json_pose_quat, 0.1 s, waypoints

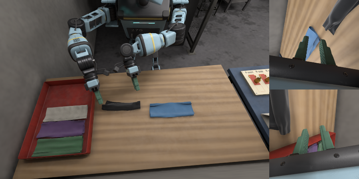R 785 -192 984, 65 32 -69, 62 31 72, 27. L 690 -5 983, 65 31 -69, -62 -31 -72, 27. Base. Camera 1059 39 1597, -50 -8 -86, -9 100 -4
{"right": {"position": [0.785, -0.192, 0.984], "rotation": [0.206, 0.485, 0.782, 0.333], "gripper": 0.027}, "left": {"position": [0.690, -0.005, 0.983], "rotation": [0.331, -0.782, 0.484, -0.212], "gripper": 0.027}, "base": [0.000, 0.000, 0.000]}

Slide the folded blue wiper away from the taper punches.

{"right": {"position": [0.785, -0.193, 0.984], "rotation": [0.206, 0.485, 0.782, 0.334]}, "left": {"position": [0.691, -0.006, 0.983], "rotation": [0.331, -0.782, 0.484, -0.211]}, "base": [-0.026, 0.028, 0.068]}
